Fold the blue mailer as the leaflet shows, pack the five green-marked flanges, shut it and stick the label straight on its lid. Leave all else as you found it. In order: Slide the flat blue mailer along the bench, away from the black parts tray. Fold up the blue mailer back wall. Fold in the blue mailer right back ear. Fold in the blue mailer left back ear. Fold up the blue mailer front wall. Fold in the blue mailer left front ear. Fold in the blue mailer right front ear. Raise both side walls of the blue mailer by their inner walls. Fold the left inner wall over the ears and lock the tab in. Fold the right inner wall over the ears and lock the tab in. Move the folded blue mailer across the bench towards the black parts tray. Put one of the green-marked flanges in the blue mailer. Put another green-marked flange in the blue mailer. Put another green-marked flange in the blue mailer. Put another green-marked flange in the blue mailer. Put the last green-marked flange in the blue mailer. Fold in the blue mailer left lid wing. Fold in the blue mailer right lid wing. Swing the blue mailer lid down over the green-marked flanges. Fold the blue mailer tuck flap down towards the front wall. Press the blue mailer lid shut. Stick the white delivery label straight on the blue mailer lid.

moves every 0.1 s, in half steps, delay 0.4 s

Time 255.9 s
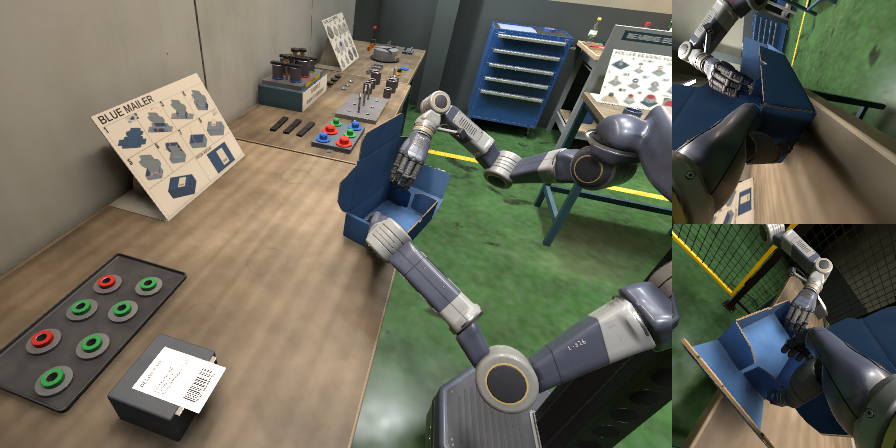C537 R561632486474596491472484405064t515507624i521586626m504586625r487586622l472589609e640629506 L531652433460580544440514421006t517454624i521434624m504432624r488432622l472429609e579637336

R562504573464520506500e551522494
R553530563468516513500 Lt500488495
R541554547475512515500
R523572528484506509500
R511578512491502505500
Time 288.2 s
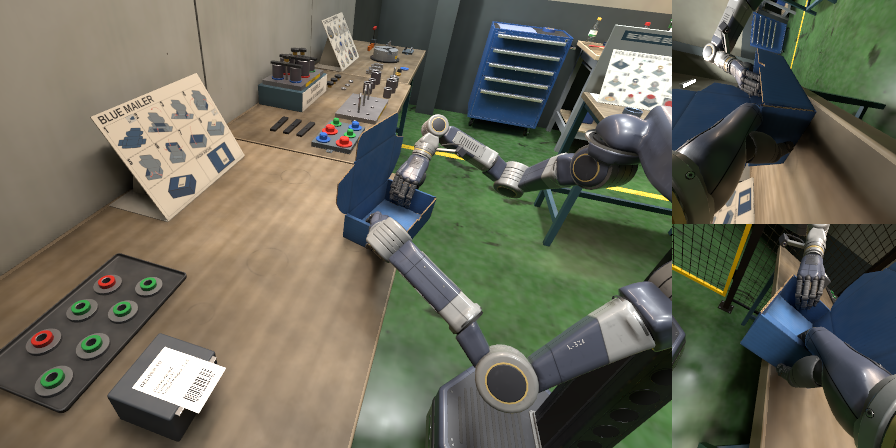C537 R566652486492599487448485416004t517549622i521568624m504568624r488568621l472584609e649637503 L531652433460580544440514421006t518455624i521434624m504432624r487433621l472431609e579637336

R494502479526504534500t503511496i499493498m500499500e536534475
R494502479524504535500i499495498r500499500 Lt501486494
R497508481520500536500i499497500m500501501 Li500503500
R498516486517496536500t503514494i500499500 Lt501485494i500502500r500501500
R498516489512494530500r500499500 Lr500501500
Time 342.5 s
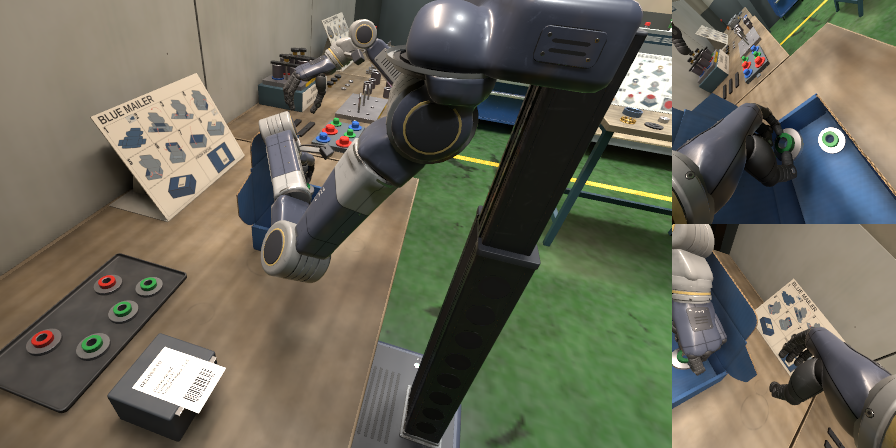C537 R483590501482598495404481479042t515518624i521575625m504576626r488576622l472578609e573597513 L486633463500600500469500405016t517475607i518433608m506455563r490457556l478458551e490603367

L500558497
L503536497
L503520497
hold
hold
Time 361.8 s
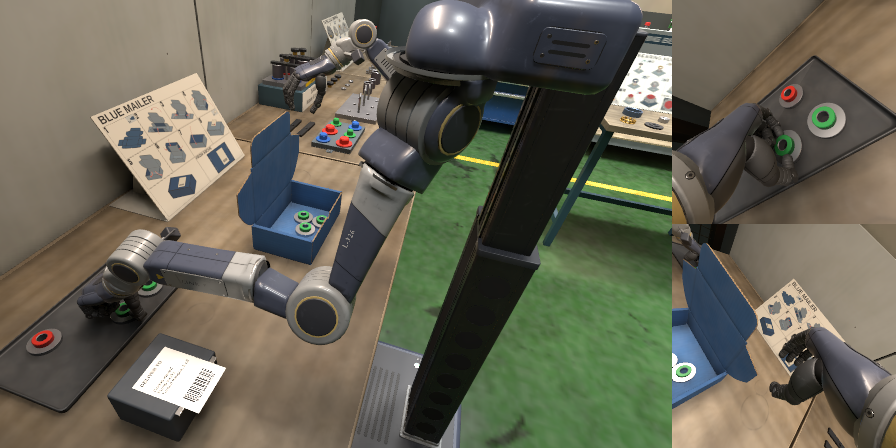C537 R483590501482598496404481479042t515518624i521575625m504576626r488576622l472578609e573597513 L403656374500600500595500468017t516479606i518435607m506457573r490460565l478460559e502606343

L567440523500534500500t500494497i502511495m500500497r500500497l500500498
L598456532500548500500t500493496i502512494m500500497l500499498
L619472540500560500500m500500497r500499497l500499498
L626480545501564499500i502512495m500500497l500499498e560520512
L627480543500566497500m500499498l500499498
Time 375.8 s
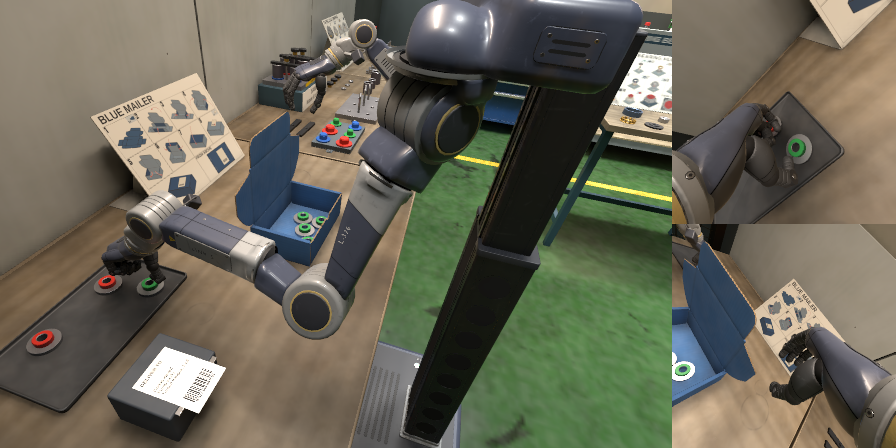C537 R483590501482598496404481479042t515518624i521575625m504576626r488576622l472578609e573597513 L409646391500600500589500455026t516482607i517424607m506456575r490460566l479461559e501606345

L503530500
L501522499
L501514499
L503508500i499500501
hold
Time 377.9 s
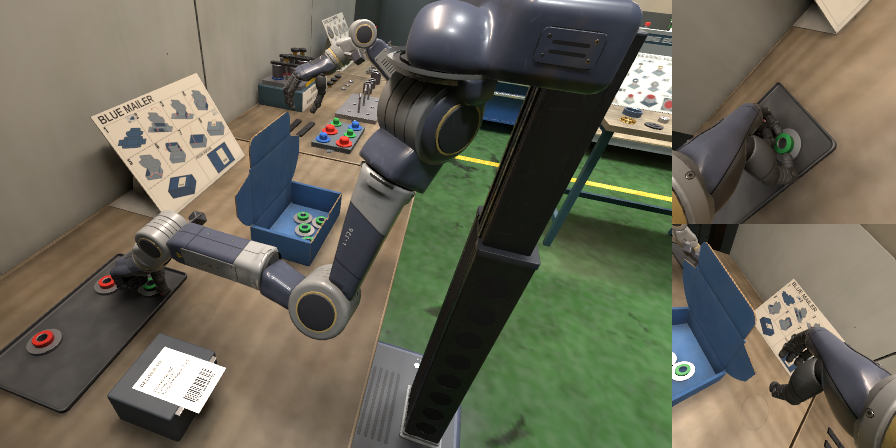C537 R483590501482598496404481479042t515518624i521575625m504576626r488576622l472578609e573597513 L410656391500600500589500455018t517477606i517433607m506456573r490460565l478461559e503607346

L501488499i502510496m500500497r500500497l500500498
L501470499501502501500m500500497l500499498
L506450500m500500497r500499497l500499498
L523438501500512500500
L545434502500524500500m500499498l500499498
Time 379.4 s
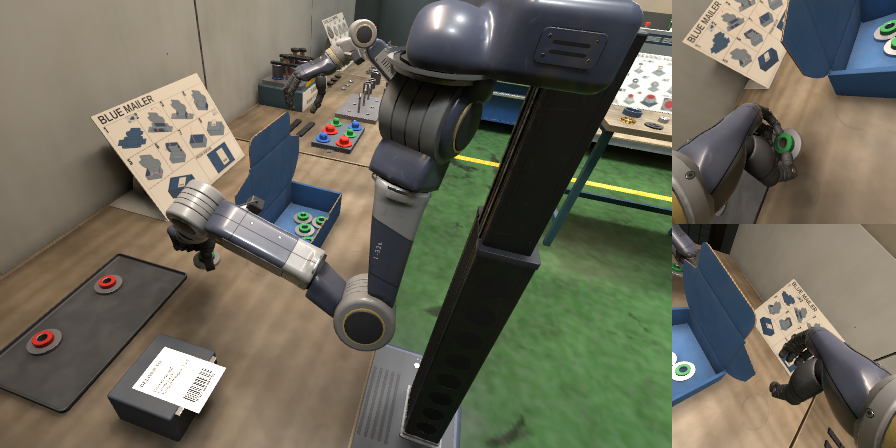C537 R483590501482598495404481479042t515518624i521575625m504576626r488576622l472578609e573597513 L444635394499600500545501411015t517475607i518433608m506455563r490457556l478458551e521612347

L567494596500548497500e456492461
L545498608500538497500e413484444
L525504613500526497500e388476462
L511506615501516499500e386472494
L505504596503510500500e407476515
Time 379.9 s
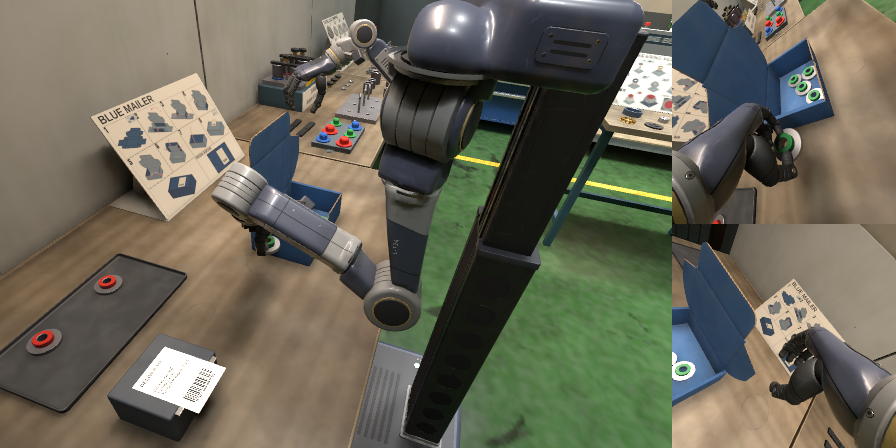C537 R483590501482598495404481479042t515518624i521575625m504576626r488576622l472578609e573597513 L473631406499600500493500400015t517475607i518433608m506455563r490457556l478458551e531615357

L504502570503506500500
L503500538
L502500514
hold
hold
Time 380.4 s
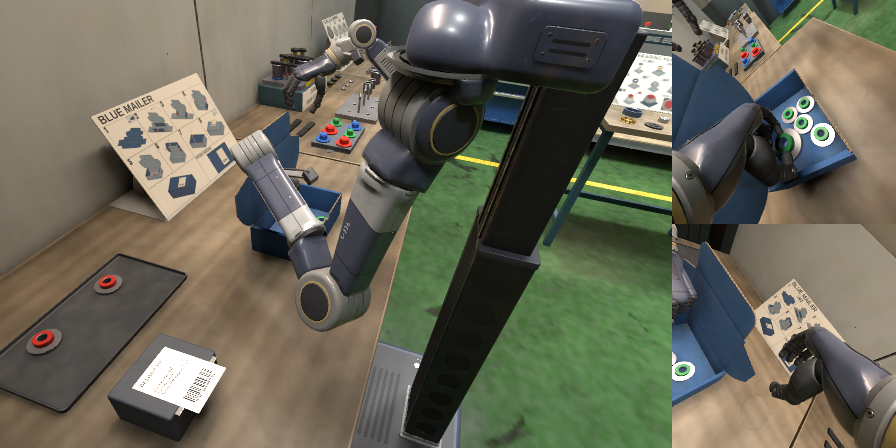C537 R483591501482598496404481479042t515518624i521575625m504576626r488576622l472578609e573597513 L479632435500600499470499405015t517475607i518433608m506455563r490457556l478458551e504609351

L500502497501500501500
L500520497
L500542497
L500566497
L500580497
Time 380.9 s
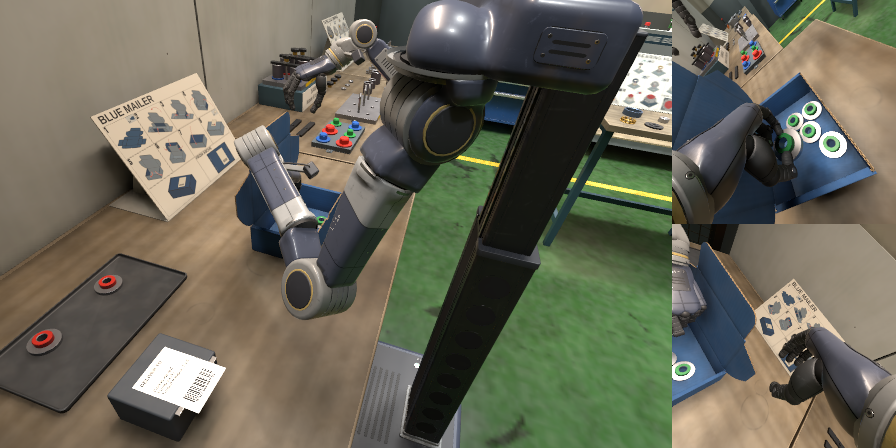C537 R483590501482598496404481479042t515518624i521575625m504576626r488576622l472578609e573597513 L479632441500600500469500405015t517475607i518433608m506455563r490457556l478458551e500608353

L502574496
L503558497
L501538499
L501520499
L502512496
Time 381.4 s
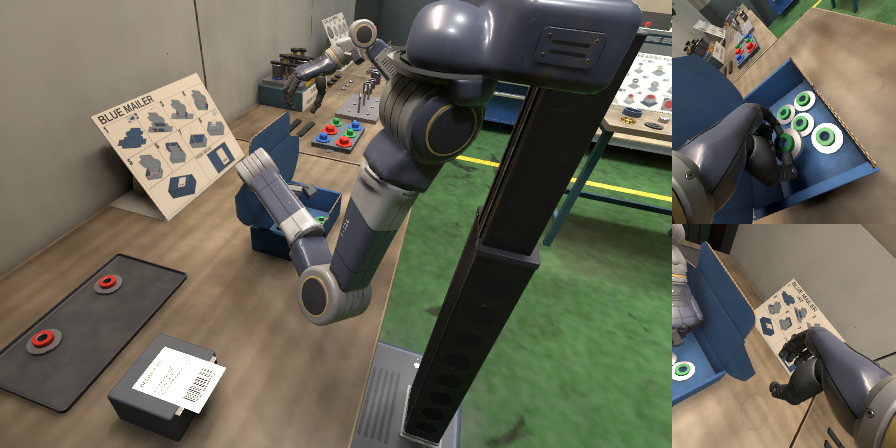C537 R483590501482598495404481479042t515518624i521575625m504576626r488576622l472578609e573597513 L479647440500600500469500405015t517475607i518433608m506455563r490457556l478458551e507610353

hold
Lt499492496i501509498
hold
L503510497t500494498i501507499
Lt500498499i500502499
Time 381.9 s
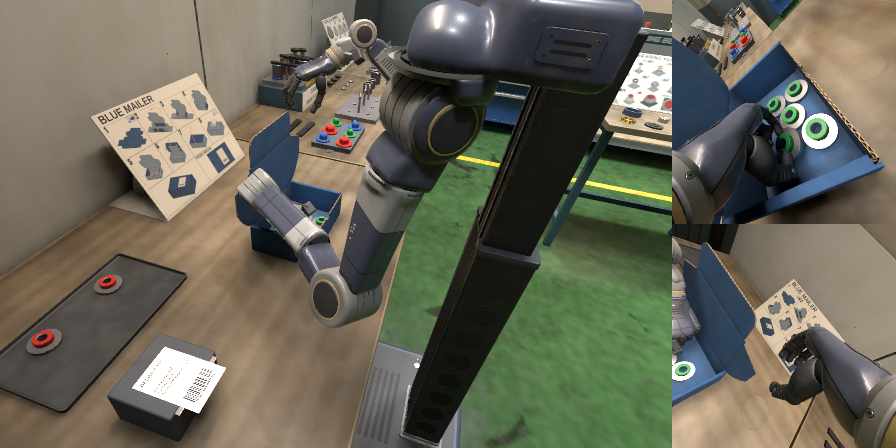C537 R483590501482598496404481479042t515518624i521575625m504576626r488576622l472578609e573597513 L479655441500600502469502405016t517475607i518433606m506455563r490457556l478458551e511612353

Lt500501500i500499500
Lt500503500i500498500
Lt500504501i500497501
Lt499505501i499495502
Lt498506500i498491503m500501505r500502504l500501504
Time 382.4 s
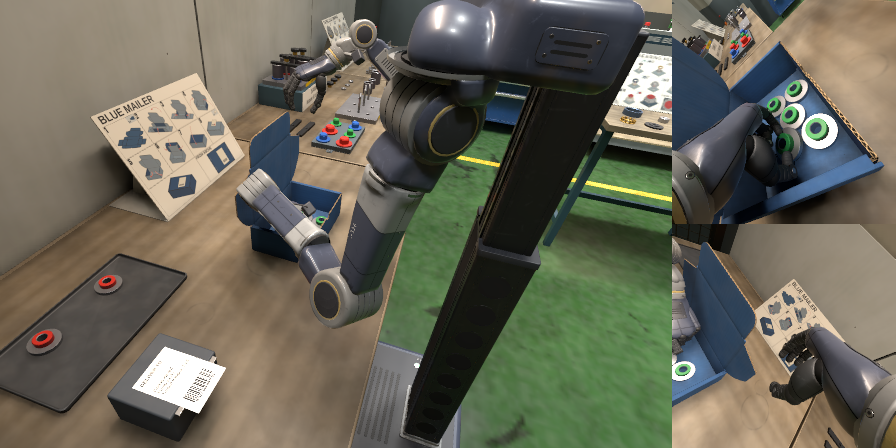C537 R483590501482598496404481479042t515518624i521575625m504576626r488576622l472578609e573597513 L479655441500600502469502405016t517475607i518433606m506455563r490457556l478458551e511612353

Li498488504m500502507l500501503
Li498487505m500502508r500502507l501502506
Li498489505m500500506r500500504l500500503
Lt500501499i498489505m500499504r500500504l500500503
Lt500499499r500500502l500500502
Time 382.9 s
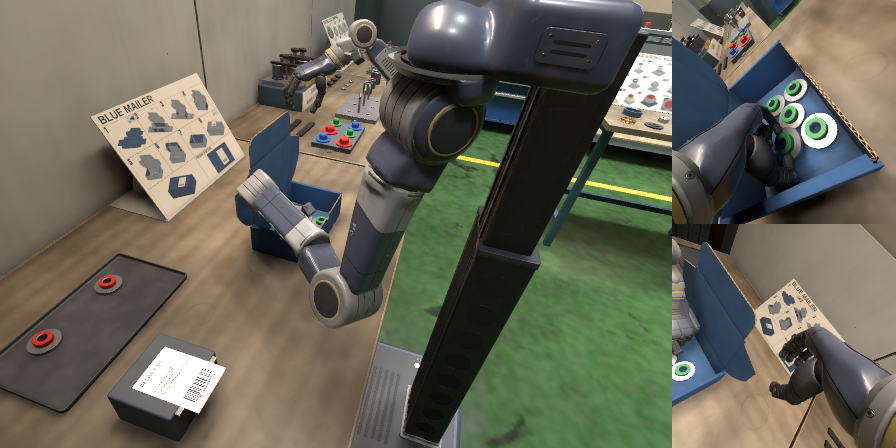C537 R483590501482598496404481479042t515518624i521575625m504576626r488576622l472578609e573597513 L479655440500600501469501405023t516482607i517431604m506456566r490458558l478459553e511612353

L504506499t501499500i498490505r500500502
L506496497t500498500i499499503r500501502l501501502
L507480499t500496500i500504501m500500498r500500499l501500499e486494497
L511448500i501509497m500500497r500500497l501500497
L519424494t500497499i501507497m500500497
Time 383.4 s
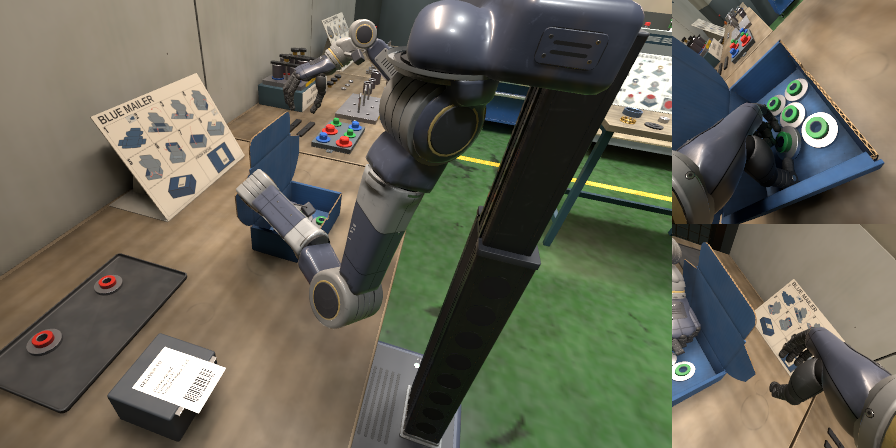C537 R483590501482598496404481479042t515518624i521575625m504576626r488576622l472578609e573597513 L478655440500600502470502405028t516483607i516424606m506456573r490459564l478460557e511612353

L529414479500490500500t501502500i500498500m500500502r500500502l500500502
L535416465499482499500t500503500r500500502
L534436460499478499500m500500503r500500502l500500502
L527456459500476500500t500501500r500500502l500500501
L524466459500476500500
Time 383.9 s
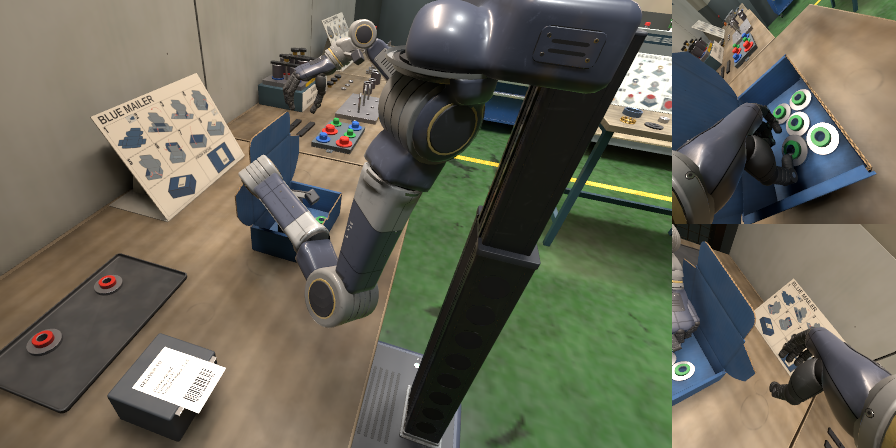C537 R483591501482598495404481479042t515518624i521575625m504576626r488576622l472578609e573597513 L481645440500600500469500405022t516479606i517428606m506456571r490459562l479460556e510611353

L520470463499478499500
L518476467497480500500e590492574
L515486475497486500500
hold
hold
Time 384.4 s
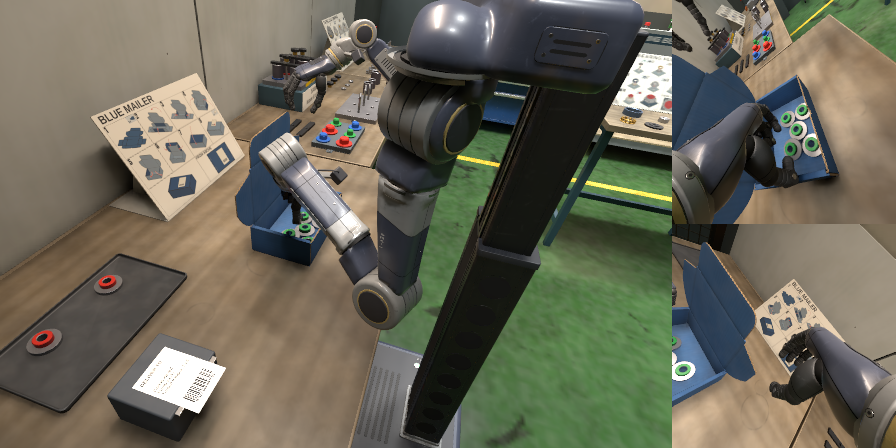C537 R483590501482598495404481479042t515518624i521575625m504576626r488576622l472578609e573597513 L489628429500600501492501400026t516482606i516424607m506456574r490460566l479461559e538615365

L502502496
hold
hold
B496499502
B486495507
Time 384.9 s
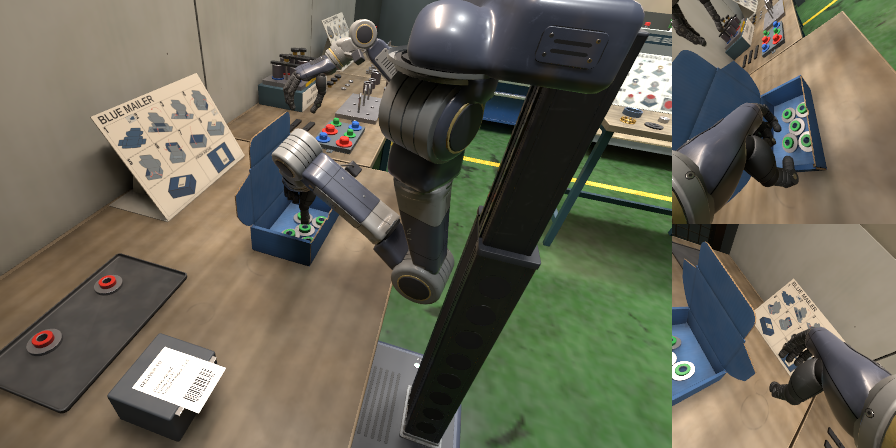C537 R483590501482598495404481479042t515518624i521575625m504576626r488576622l472578609e573597513 L491626426500600500500500400026t516482606i516424607m506456574r490459566l479461559e546614371

B474490513
B462485519
B452481523
B446479526
B445478527
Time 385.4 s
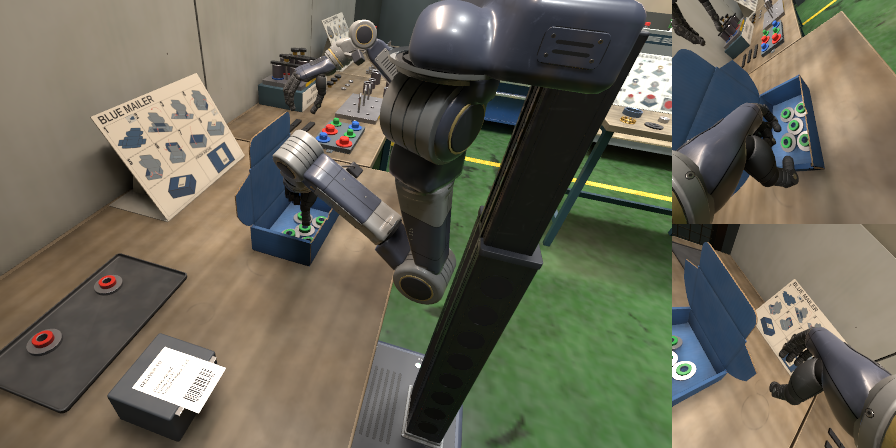C537 R483591501482598495404482478042t515518624i521575625m504576626r488576622l472578609e575597513 L493626425501600500501500400026t516482606i516424607m506456574r490459566l479461559e549613371

B447478527
B452480524
B459484520
B470489515
B482494509
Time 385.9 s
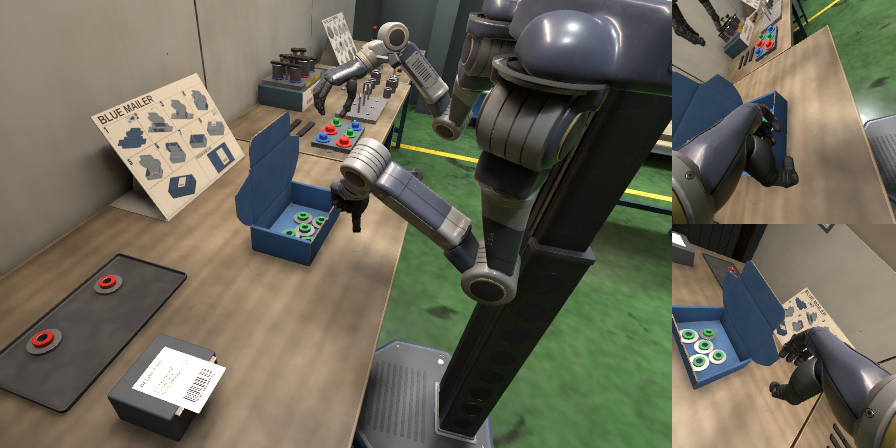C537 R506590495482598494407481470042t515518624i521575625m504576626r488576622l472578609e594597516 L521625421500600500510500400026t516482606i516424607m506456574r490459566l479461559e581613373

hold
hold
hold
hold
hold
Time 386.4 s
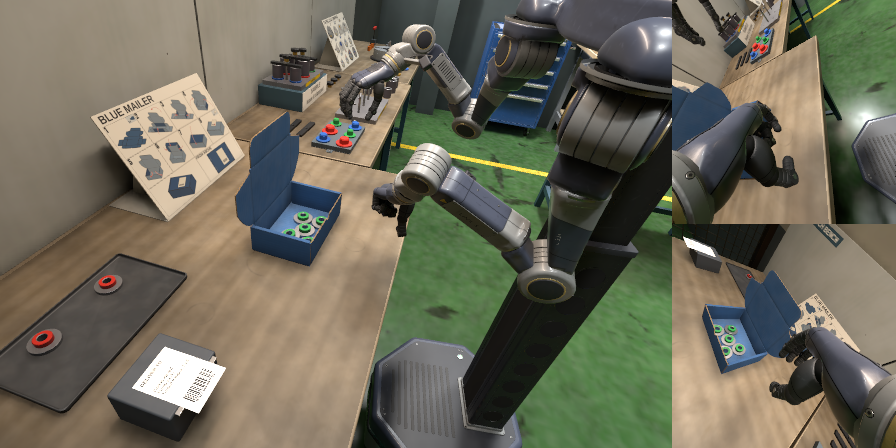C537 R521590493482598492409481463042t515518624i521575625m504576626r488576622l472578609e607597519 L542625420499600500516500401026t516482606i516424607m506456574r490459566l479461559e604613375

hold
hold
hold
hold
hold
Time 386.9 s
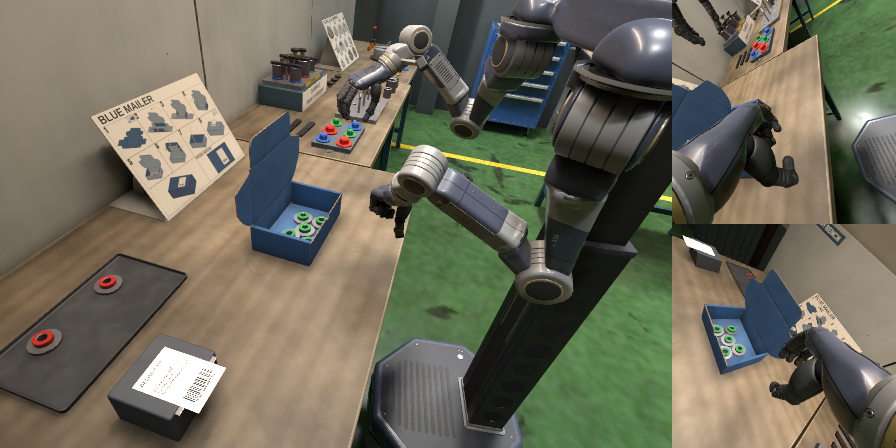C537 R520591493483598493409481463042t515518624i521575625m504576626r488576622l472578609e607597519 L540626419500600500516500401026t516482606i516424607m506456574r490459566l479461559e604613375

L503498497
R506496497e495502507 Le489512488
Re492504512 Le480520478
Re489504515 L501498499e472526469
R500498497e488506517 Le463526460
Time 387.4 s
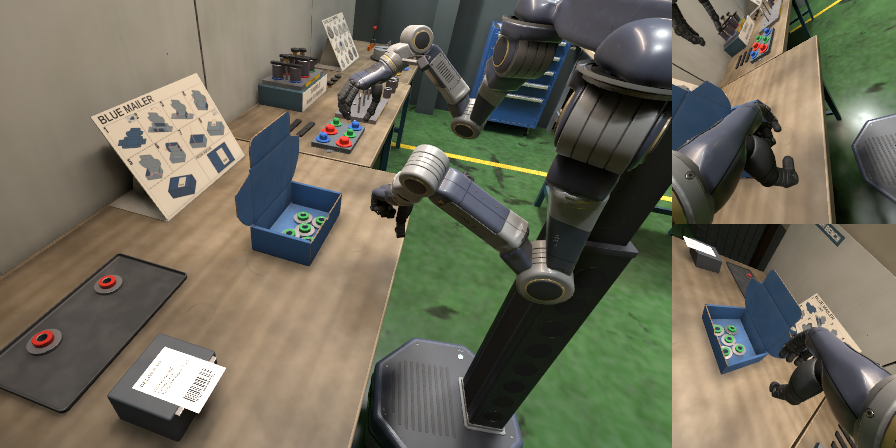C537 R520591493483598492409481463042t515518624i521575625m504576626r488576622l472578609e607597519 L540626419500600500516500401026t516482606i516424607m506456574r490459566l479461559e604614375

Re488506519 Le451528441
Re488506519 Le439528428
Re486508521 Le436524431
Re485508519 Le437520444
Re485508519 Le442518458
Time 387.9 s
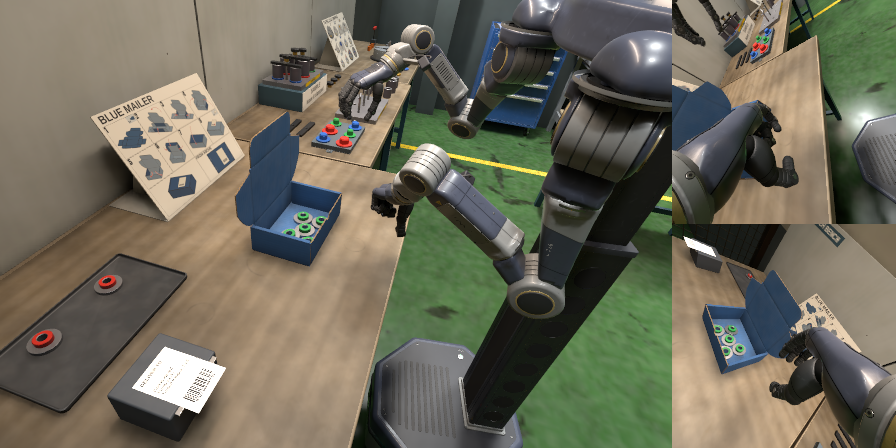C537 R520590493483598493409481463042t515518624i521575625m504576626r488576622l472578609e605598522 L541625420500600500516500401026t516482606i516424607m506456574r490459566l479461559e598619369

Re485506519 Le449518471
Re487506518 L503500497e456516478
R501500499e487506515 Le460514483
Re488506514 Le464512487
Re491504511 Le469510490
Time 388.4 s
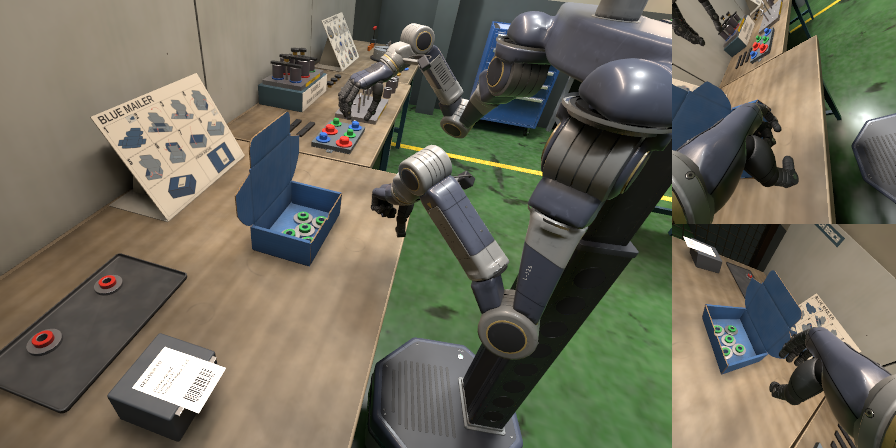C537 R520590493483598493409481463042t515518624i521575625m504576626r488576622l472578609e601601528 L541625419500600500516500401026t516482606i516424607m506456574r490459566l479461559e579626351

Re491504508 L501500499e475508493
Le483506496
hold
hold
hold
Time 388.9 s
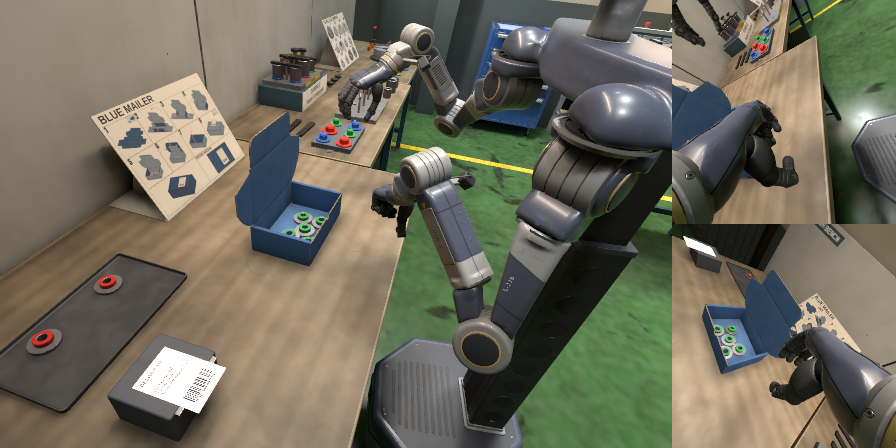C537 R520590493483598493409481463042t515518624i521575625m504576626r488576622l472578609e598602531 L541625419500600500516500401026t516482606i516424607m506456574r490459566l479461559e571629348

Lt500501501i500499502m500500501
Lt501505508i500493510m499499510r500500503l500501501
Lt501514515i501481516m498487533r499499525l502504513
Lt500523515i504474512m498457547r497474550l499491538
Lt497524508i504482506m498443538r496445550l493458547
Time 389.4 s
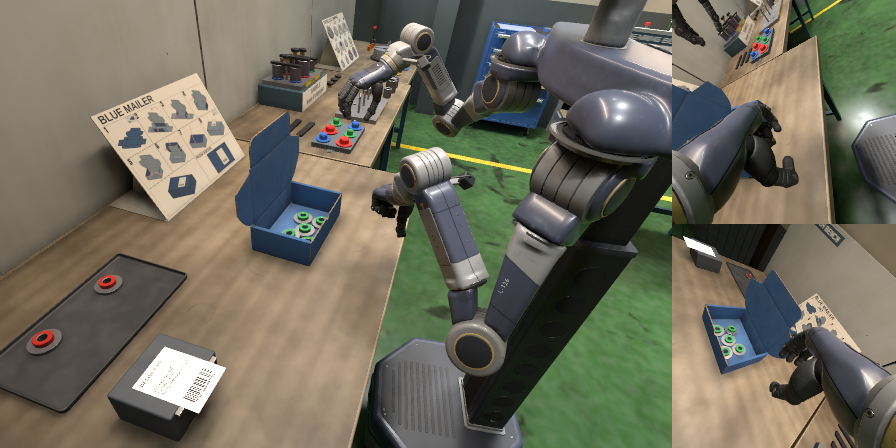C537 R520590493483598493409481463042t515518624i521575625m504576626r488576622l472578609e597602532 L541625419500600500516500401027t516482606i516424608m506456574r490459566l479461559e569629347

Lt501516502i504494502m500451516r499442528l491437529
Lt499507499m500480501l494451507
Li501498499m500491499r501485498l499477495
Li500497499r500490498l501489495
hold
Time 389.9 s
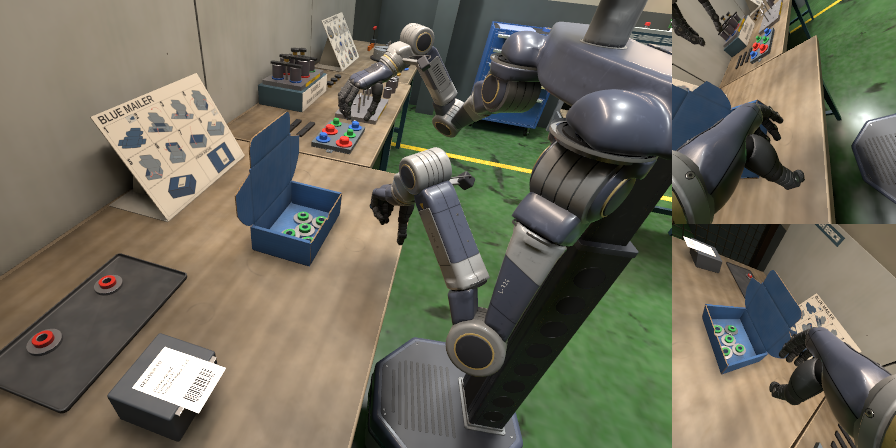C537 R520590493483598493409481463042t515518624i521575625m504576626r488576622l472578609e597602532 L541626419500600500516500401082t516505624i519397624m504419624r487436617l477451599e569629347

Ll500495497
Lr500499500
hold
hold
hold
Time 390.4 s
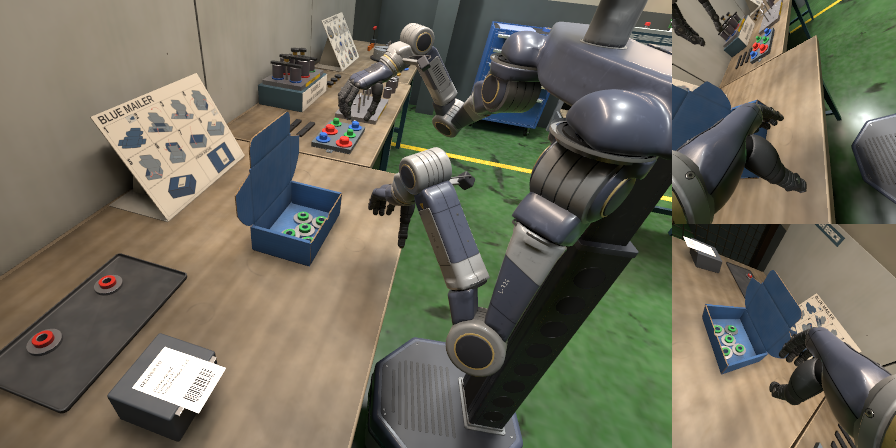C537 R520590493483598493409481463042t515518624i521575625m504576626r488576622l472578609e597602532 L541626419500600500516500401096t515512623i521394624m504394625r488394621l472398604e569629347

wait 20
R499498493500502500500t500504500i500496500m500494499r500495500l500496500 L490498493503494497500t500486501i500513501m500509500r500509500l500507504
R496496487500504500500 L478496485509486495500t500482501i500516501m500512500r500512500l500510505
R492494480500508503500t500504500i500496500m500496500l500496500 L459494476516476491500t500484501i500514501m500512500r500512500l500510505
R488492473500510503500i500499500m499500500 L443492468520466487500t500493500i500505500m500512500r500512500l500504502
R483488464500512503500t500509499i499496500m500498500l500498500 L435490462523460484500t500496500m500501500r500507500l500505502
R478486458500516503500t500501500i500499500m500499500l500499500 L431490460525458483500t500491500i500505500m500501500r500505500
R475486452501520504500t500506499i500496500m500497500 L429490459525458483500t500499500i500501500m500501500r500502500
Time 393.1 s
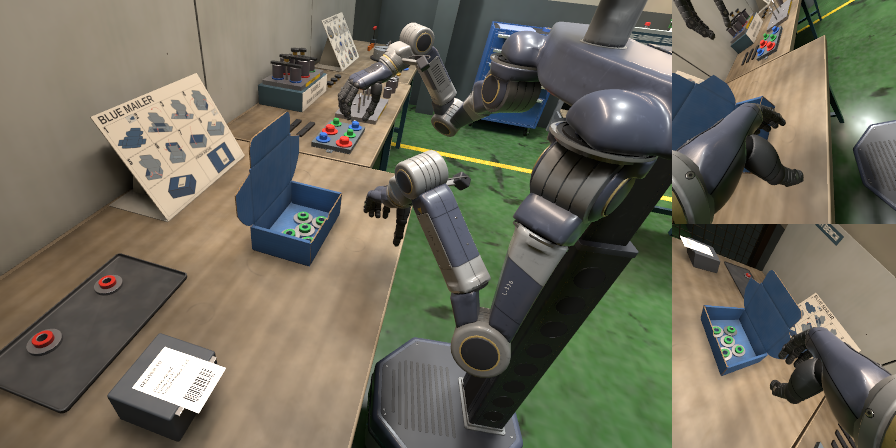C537 R519590491482598493408481466035t515521624i521572625m504571625r488571622l472574609e596602532 L537625418503600505524504403076t515497624i521408625m504403625r488403621l472405607e571630347

R472484447500522506500t500497500i500501500m500501500e436466502 L429490459523458484500t500495500i500503500m500504500
R473482444500522506500m500501500e429460497 L431490460525458485500t500504500i500500499m500505500l500499500
R474482445500522506500t500496501e424458488 L432490459526458484500i500501500m500503500
R472484447498522504500e422460480 L434490461525456483500i500499500
R470484446498520504500e421458470 L434490461525456483500
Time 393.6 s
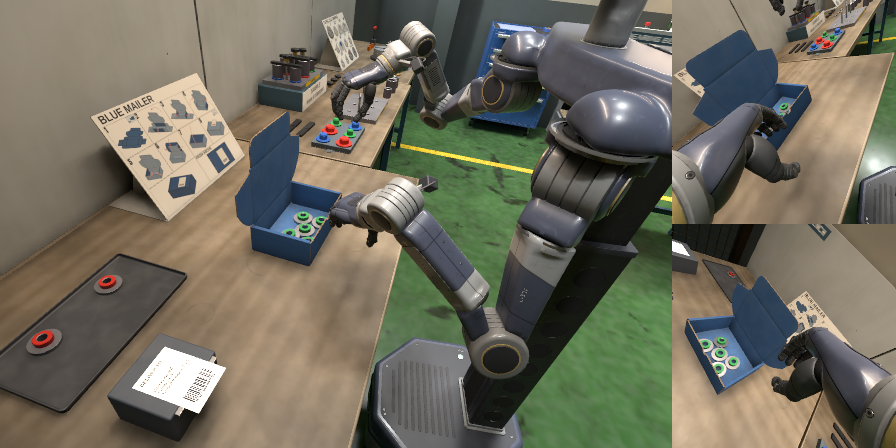C537 R513587481479598496404478480026t515527624i521568625m504568625r488571622l472573609e586597533 L519622408512595530560517422062t515489624i521413625m504410625r488413622l472411609e577632348

R470484446501520504500 L432492462525458483500
R468486451500520503500 L432492462526458484500
R465484456498516504500 L435490462525456485500
R462486462500514503500 L435490462523456484500
R457486469500510503500 L435492465525458483500
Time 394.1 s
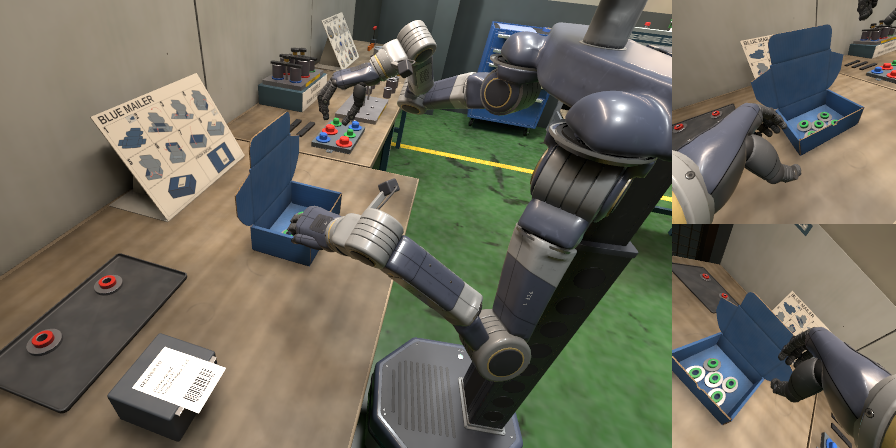C537 R504583466474597500403474500032t515523624i521570625m504570625r488571622l472573609e565585529 L499619399509582556588519457063t515492624i521414625m504413625r488413622l472411609e577632348

R453486473500506503500 L433492466525460483500
R449488477e473478471 L429492476522466485500
R446490482500502500500e477478475 L423492490519476488500
R442492488e482484481 L409492508516494494500e430464472
R445496491 L397494527511510498500e409448472
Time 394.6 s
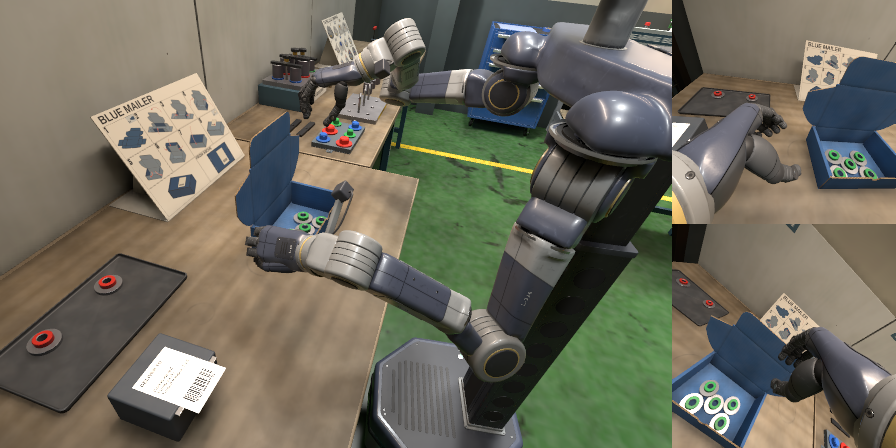C537 R493579456472596503405472513032t515523624i521570625m504570625r488571622l472573609e549577517 L480617389495566575600509499064t515492624i521414625m504413625r488413622l472411609e573631347

R451498497 L395496540508520500500e396438487
R458502498 L398498548507522502500e394432506
R466502501 L409500557506518503500
R474502502 L424504565504512502500
R484504504 L450506557501506501500
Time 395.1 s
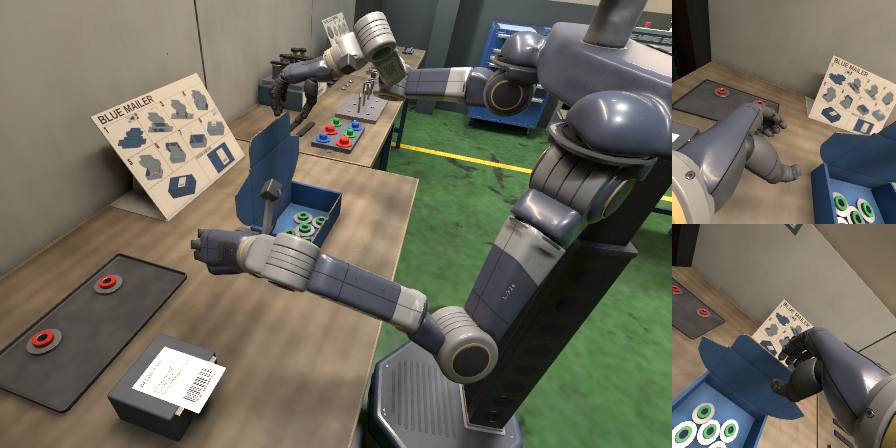C537 R477577451473596504405473514032t515523624i521570625m504570625r488571622l472573609e543572511 L454615390495554584600499507064t515492624i521413625m504413625r488413622l472411609e557623341

R491504505 L473506541
R497502503 L491504522
L500500508
hold
hold
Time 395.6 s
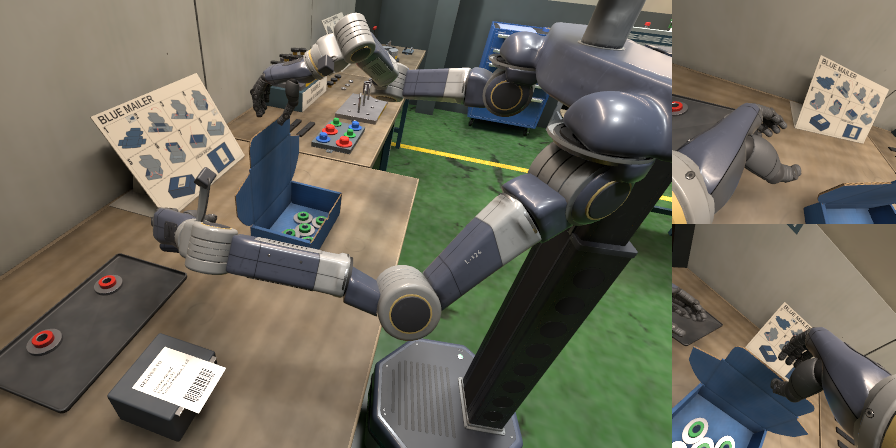C537 R468578452473596504405472514032t515523624i521570625m504570625r488571622l472573609e541572508 L433616406505550586600499494064t515492624i521413625m504413625r488413622l472411609e533606349

hold
hold
L504498502
R503498503 L506498503
hold
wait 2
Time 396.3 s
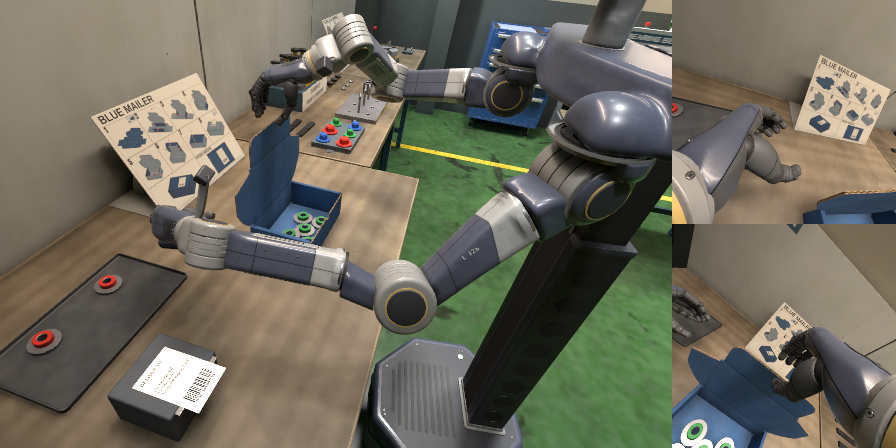C537 R468579452472596504405472514032t515523624i521570625m504570625r488571622l472573609e541572508 L433616407505550586600500494064t515492624i521413625m504413625r488413622l472411609e533606349

R503508500t500506500i500496500m500495500r500495500l500495500 L507498513
R503520500 L510498529
R503532500i500496500m500495500r500495500l500495500 L515498546
R501538501501500501500t500504500i500496500m500496500r500496500l500496500 L516496553
R500534500t500502499i500499500m500499500r500497500 L515496546
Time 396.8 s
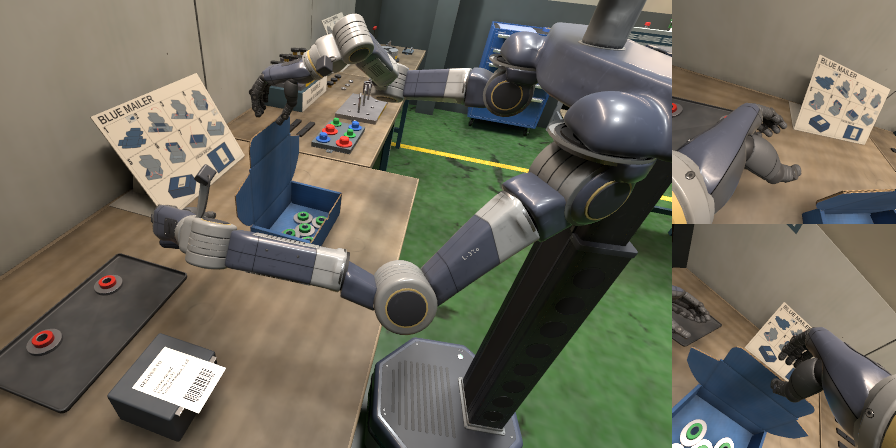C537 R468579452472596504405472514031t515523624i521570625m504570625r488571622l472572609e541572508 L433616407505550586600500495064t515492624i521413625m504413625r488413622l472411609e533606349

R501524499t500510497i500495499m500498499 L513498534500502500500
Rt500502500i500499500m500499500 L508498517
R503502500t500507498i500496499m500498499 L504498504
Rt501510497i500495498m500497499
Rt500498500i500501500m500500501
